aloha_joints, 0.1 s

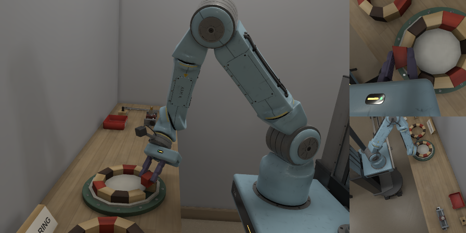R joints -18 39 -39 136 75 80 -3, 474 41 929, 37 63 -69, 86 -50 0, 27. Torso joints 536. Camera 426 729 1315, -3 -96 -29, -100 1 8
[-0.320, 0.681, -0.685, 2.374, 1.313, 1.391, -0.061, 0.37, 0.536]

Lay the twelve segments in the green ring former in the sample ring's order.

[-0.316, 0.687, -0.681, 2.372, 1.313, 1.393, -0.068, 0.25, 0.536]
